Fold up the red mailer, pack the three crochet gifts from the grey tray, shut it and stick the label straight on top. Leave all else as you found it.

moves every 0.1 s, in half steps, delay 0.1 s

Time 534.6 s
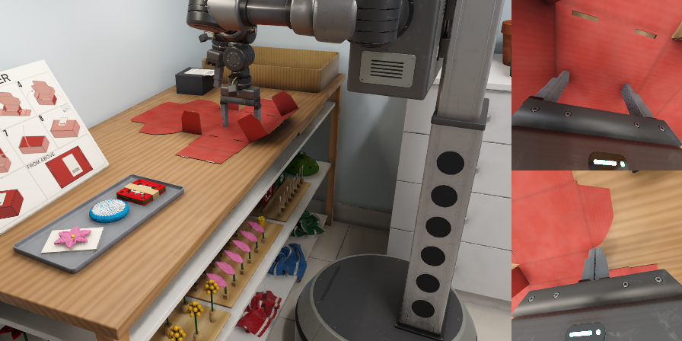C526 R465612643484598508544500590000e530518653 L486630589500600500410500543096e471535537

R492558505
R498568502
R508546495
R513514493e505494508
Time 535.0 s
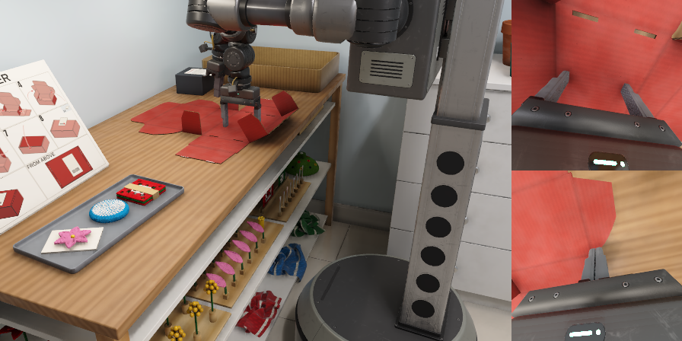C526 R465621643484598508544500590000e529525652 L486630589500600500410500543096e471535537

R512498495500500502500
R510490497502500504500
R512486495503500506500
R515480492505498510500
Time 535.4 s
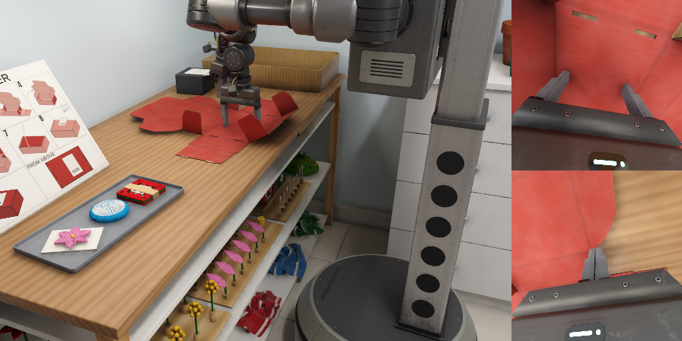C526 R467620642482598509544499590000e530523654 L486630589500600500410500543096e471535537

R519476490505498513500
R525472487508500515500
R533476484508500517500
R538478482510500519500
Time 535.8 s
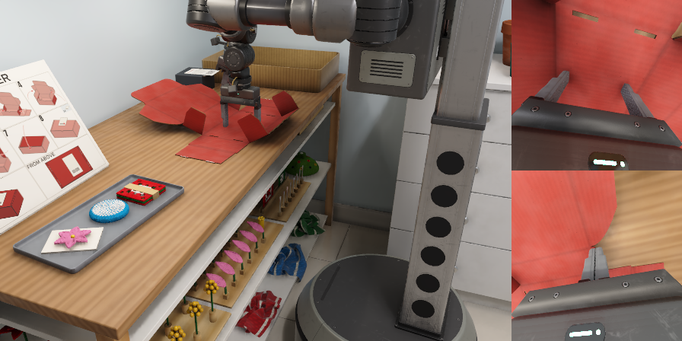C526 R471614640471594515544500590000e534518659 L486630589500600500410500544096e471535537

R544484479510500521500
R546490477510498519500
R548496475508498517500
R546504477507500513500
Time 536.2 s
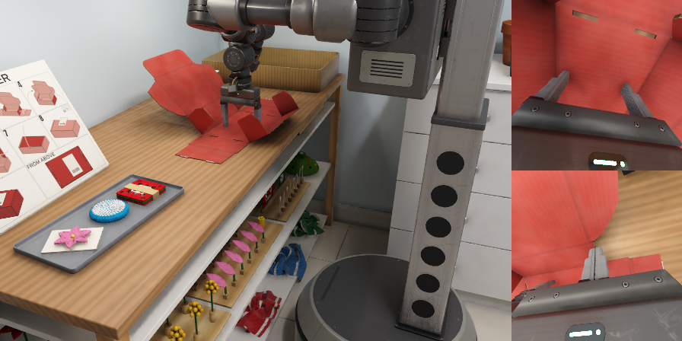C526 R479609636455587522543500590000e537513662 L486630589500600500410500544096e471535537

R544510475505500512500
R538516478503500506500
R534522480502500500500e484504478
R527522487e486508481
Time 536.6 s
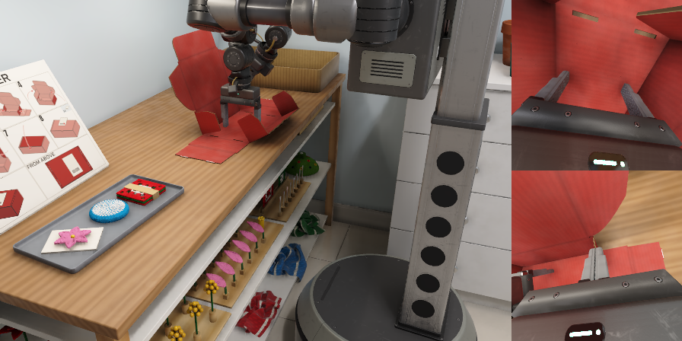C526 R488610631448581525543500590000e535513660 L486630589500600500410500544096e471535537

R517522490500500498500e488508485
R508522495 L500516500
R506522497 L500504500
R504522500 L500482498500500500484
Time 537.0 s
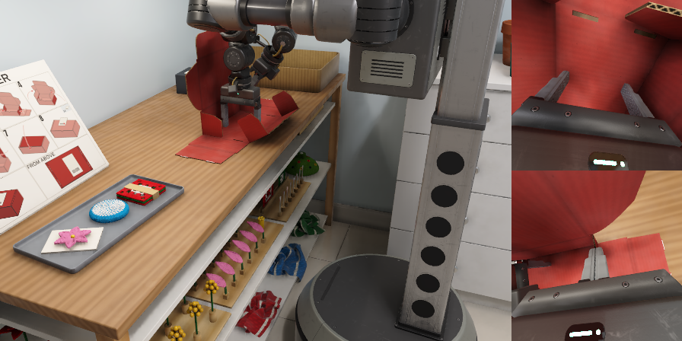C526 R492612629448581525543500590000e533513656 L486630589500600500410500544096e471535537

L499452494500500502500
L497424488503500506500e496424484
L498412478505500510500e497404476
L507402451508500515500e493400454
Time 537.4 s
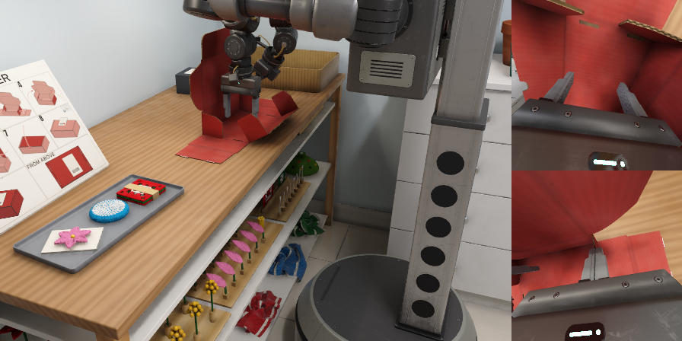C526 R492612628447581525543500590000e533514656 L486619587497600501410497544080e470528535

L527398413510500521500e497384438
L538424389508500519500e501396438
L537468393505500513500e501440454
L527508417
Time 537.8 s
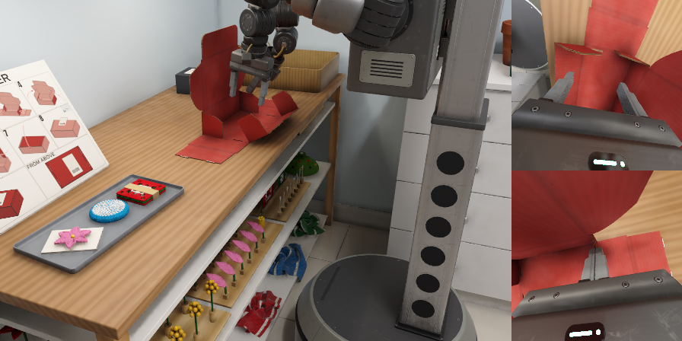C526 R492612628447581525543500590000e533514656 L492601570484598508411482543080e470506524

L517522438500500502500
L510520459
hold
hold
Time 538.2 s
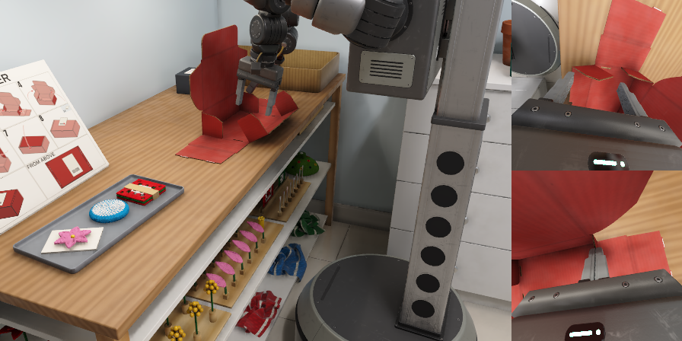C526 R492612628448581525543500590000e533514656 L496604558482598509412479543080e468505519

L498502502
hold
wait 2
L496504502
L494504505
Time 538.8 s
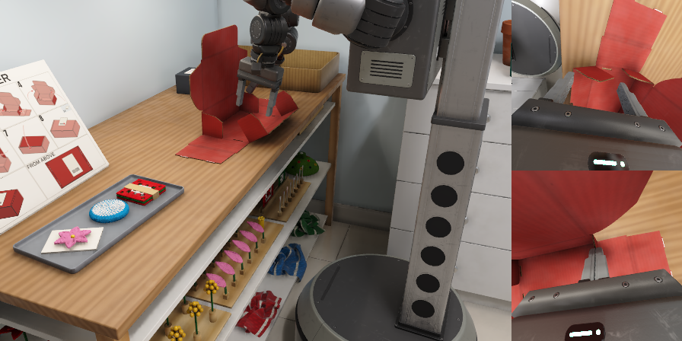C526 R492612628447581525543500590000e533514656 L496604558482598509412480543080e468505519

hold
hold
hold
L494520503
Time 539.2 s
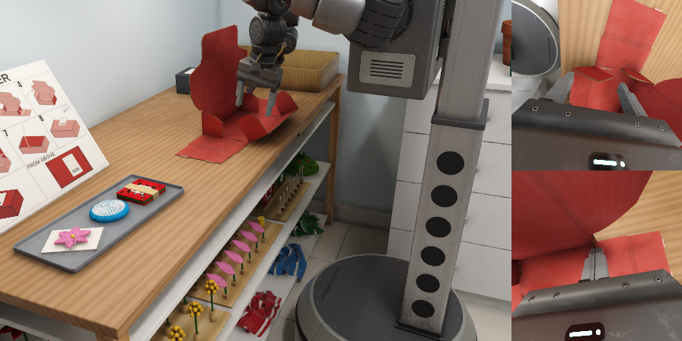C526 R492612628447581525543500590000e533514656 L495605558482598509412480543080e468506519

L488536505
L483536508
L479524510
L477508512
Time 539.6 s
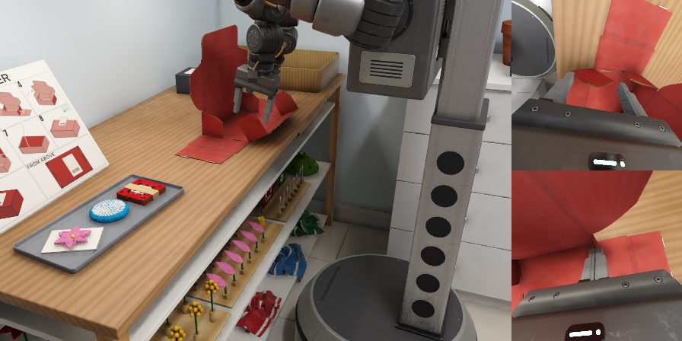C526 R492612628448581525543500590000e533514656 L493610559482598509412480543080e466511520

L473496513
L469492515498500498500
L464494518497500494500
L458500521495500490500
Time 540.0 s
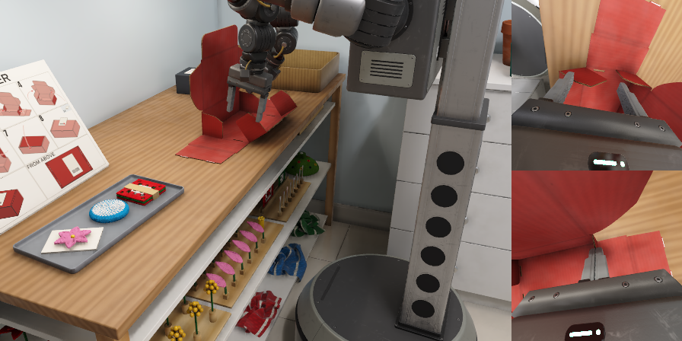C526 R492612628447581525543500590000e533514656 L488609562483598508412481543080e465512517

L456506521495500487500
L458512523492500485500e495508492
L460516522492500485500
L462522520493500487500
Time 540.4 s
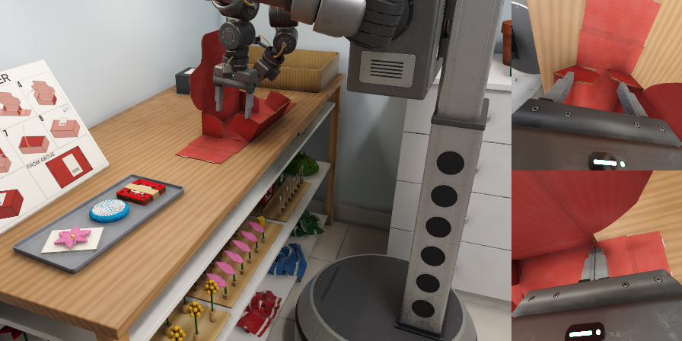C526 R492612628447581525543500590000e533514656 L480610565493600503410493544080e464513513

L468524518495498488500
L475524513497498492500
L483524510
L490520505500500502500
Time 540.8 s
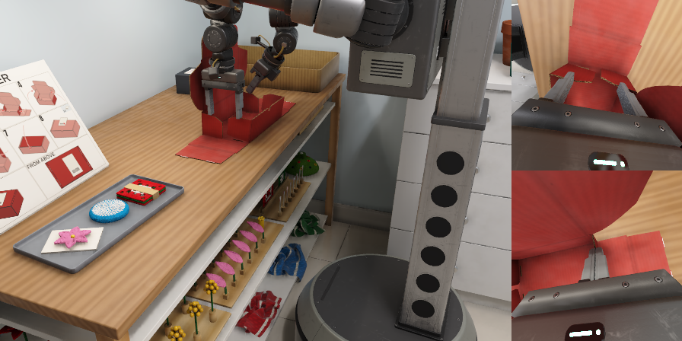C526 R492612628447581525543500590000e533514656 L475612568501600500410501543080e464516515

L496516502
hold
hold
R498502502 L498516500
R501488508497500494500 L496516500
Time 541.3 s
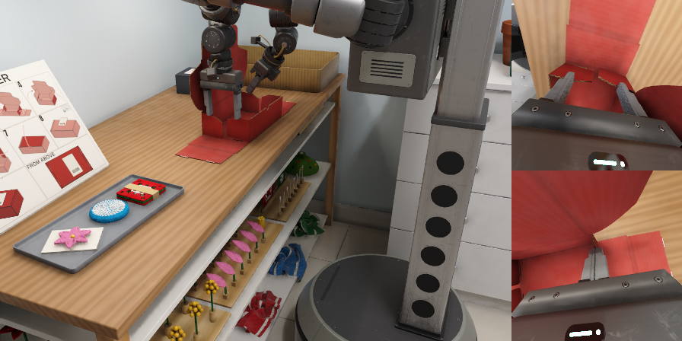C526 R492612628447581525543500590000e533514656 L474613569501600500410501544079e464516516

R522468538492500481500
R548458569484500467500
R575478597479500458500
R590510607477500452500e614496608
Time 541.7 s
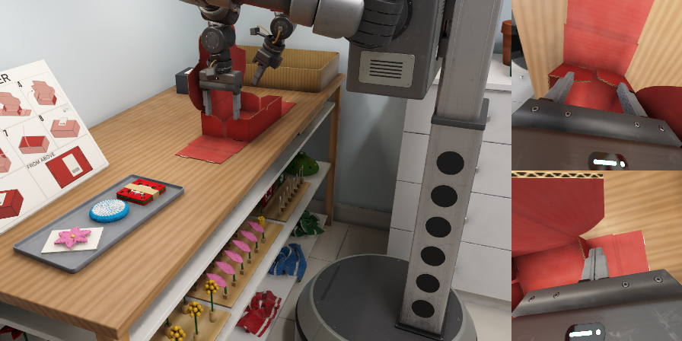C526 R498606638461590520544499590000e542508666 L474613569500600501410500544080e464516515

R589538601477500454500e598532592
R578548588479500458500e576548570
R557556562484500467500e543554544
R537560542489500477500e514542519
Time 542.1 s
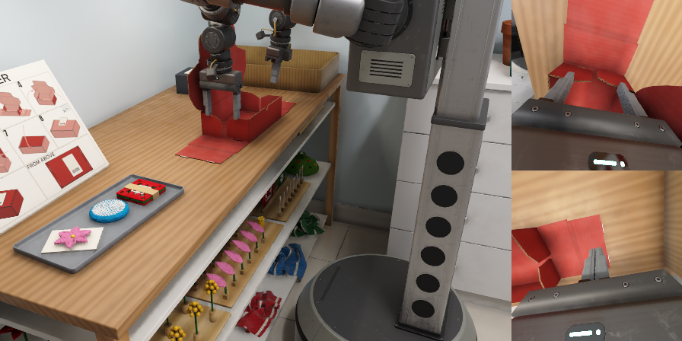C526 R515614657489599505543500590000e562512685 L474613569500600500410500543080e464516515

R521556526492500485500e501536508
R512546517495502488500
R507528509
R502512504
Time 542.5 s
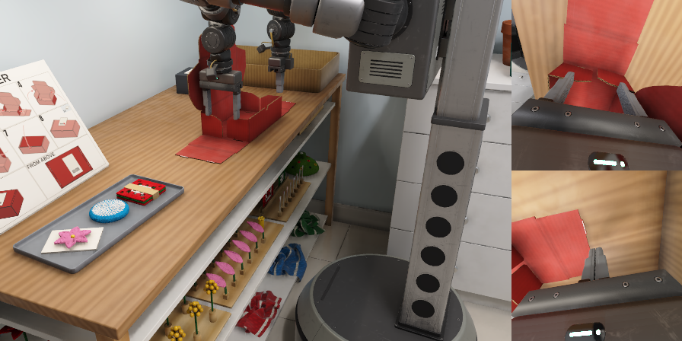C526 R520624662500600500544500590000e564520688 L474613569500600500410500543080e464516515

hold
hold
R498516500
R498530500
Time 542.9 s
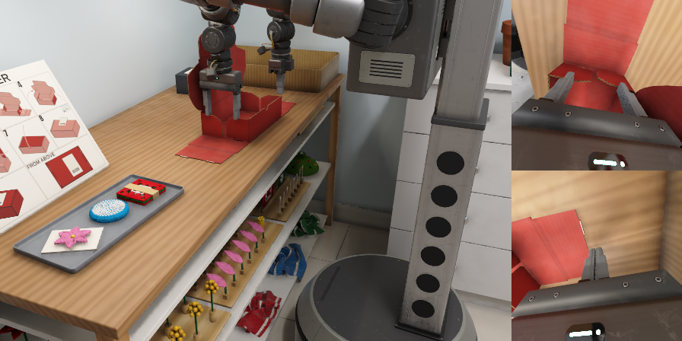C526 R520625662500600500544500590000e563521688 L474613569500600500410500543080e464516515

R498532498
R496522496e496524500
R495514494e496524498
R495510492e496520498
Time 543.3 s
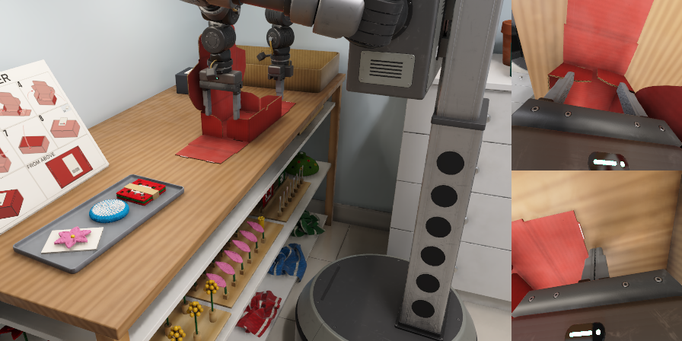C526 R520630662500600500544500590000e562525688 L473613569500600500410500543080e464516515

R495504488e494512497
R493504487
R493502489
R495498492
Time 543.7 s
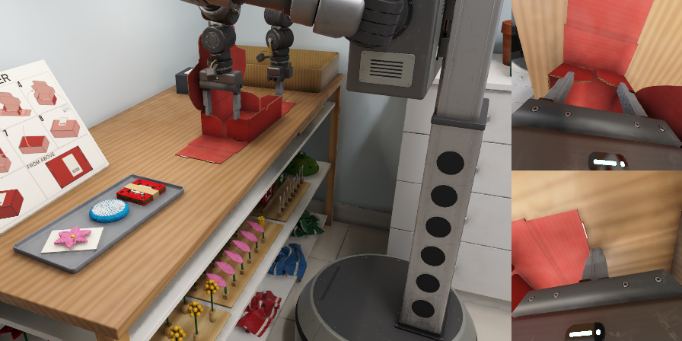C526 R519631660500600501544499590000e561528688 L474613569500600500410500543080e464516515

R495488492
R495476492
R495464488
R493454487
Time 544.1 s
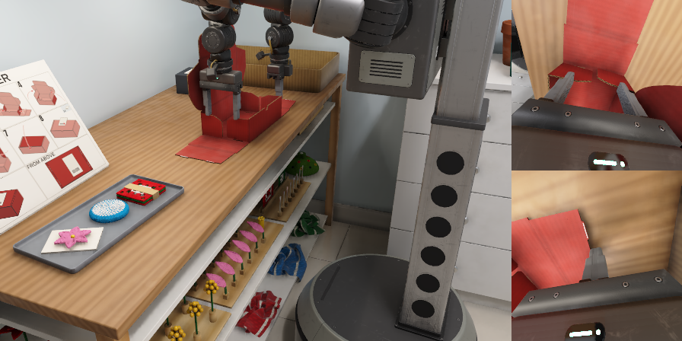C526 R519628660501600501544499590000e561526688 L474613569500600500410500543080e464516515

R490446483
R488442479
R483440472
R480438466
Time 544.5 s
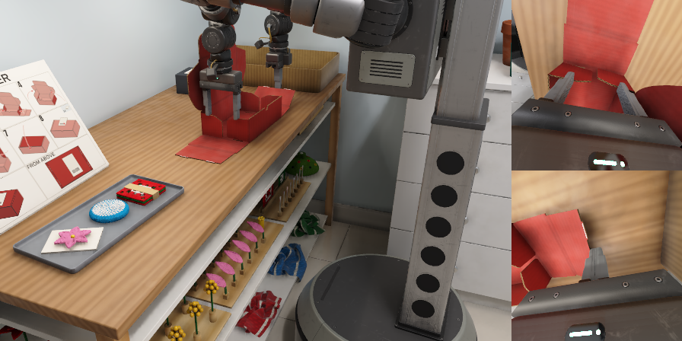C526 R518617657500600501544499590000e562520687 L474613569500600500410500543080e464516515

R478440460
R480448464
R493468487
R508492517e517488508
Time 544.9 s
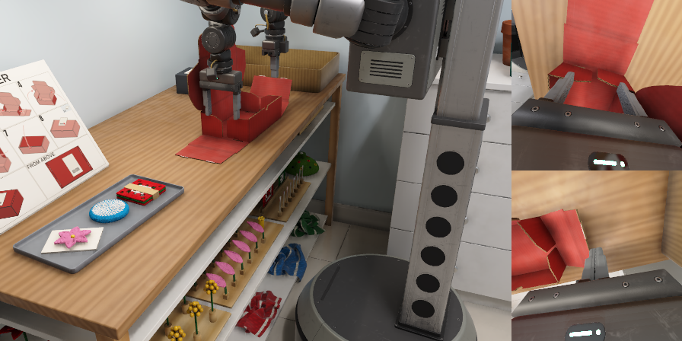C526 R514606651500600500544499590000e559513684 L474613569500600500410500543080e464516515

R521536546
R526574558
R524600552
R516602537
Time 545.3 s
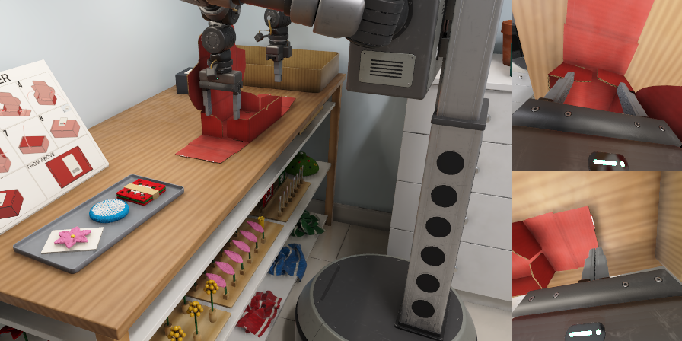C526 R518615659500600500544500590000e563516687 L474613569500600500410500543080e464516515

R506580515
R498552500
R493526487
R490508479
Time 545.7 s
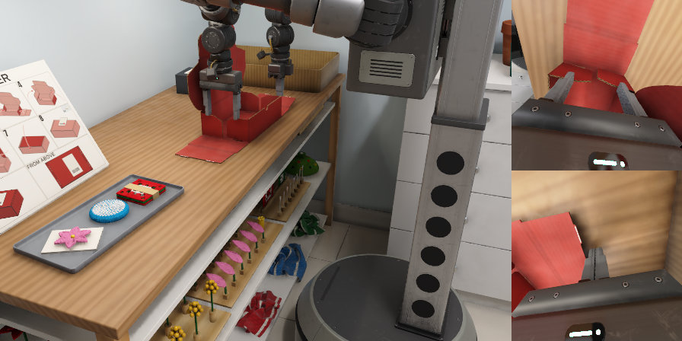C526 R520629662500600500544500590000e564527689 L473613569500600500410500543080e464516515

R490484481
R493462487e495468494
R490444483
R487434475
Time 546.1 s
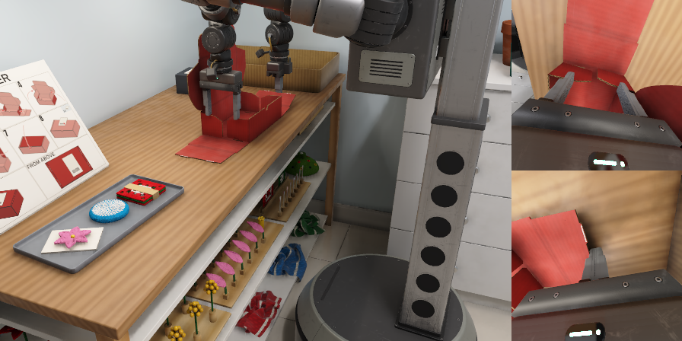C526 R518625659500600500544500590000e562526688 L474613569500600500410500543080e464516516

R482428466
R477428458
R472430449e472440465
R468434441
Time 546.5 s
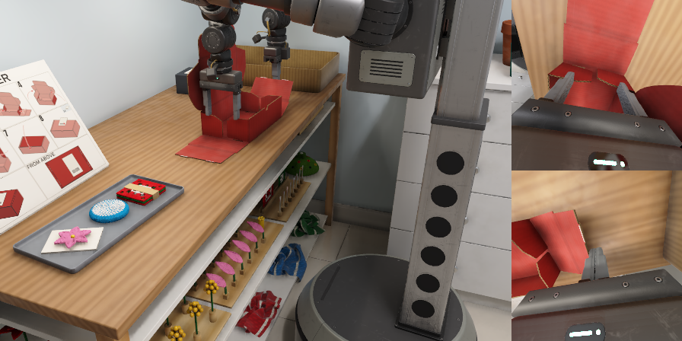C526 R515611652500600500544500590000e560516685 L474613569500600500410500543080e464516516

R465442435
R466452431
R469468439
R474480448500498500540
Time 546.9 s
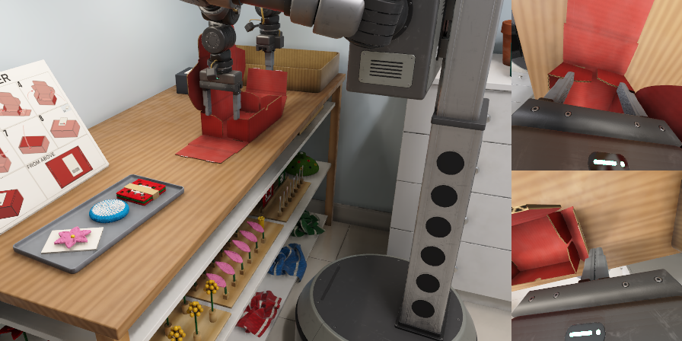C526 R509600639500600500544500590000e552507677 L474613569500600500410500543080e464516515

R483490470500500500540
R493496487500500500540
R498500500500500500540
R498502502500500500538
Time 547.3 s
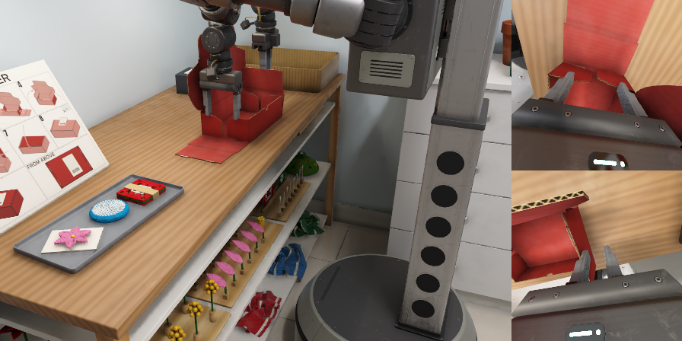C526 R506598634500600501544499590034e548505672 L474613569500600501410500543080e464516515

hold
hold
hold
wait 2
R488500483505498510500
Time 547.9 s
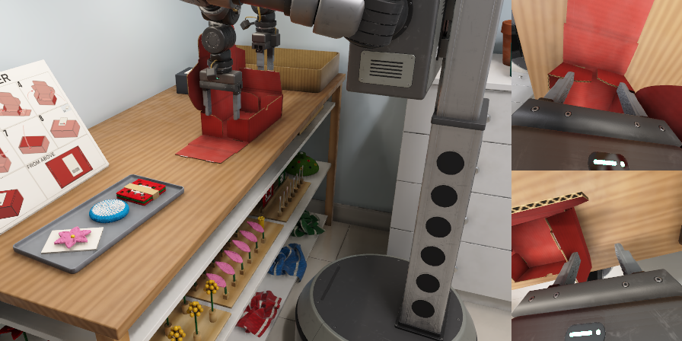C526 R506598634500600500544500590065e548505672 L474613569500600500410500543080e464516515

R477498468510498521500
R469502459515498531500
R469510459516500535500e470494463
R470524461516500535500
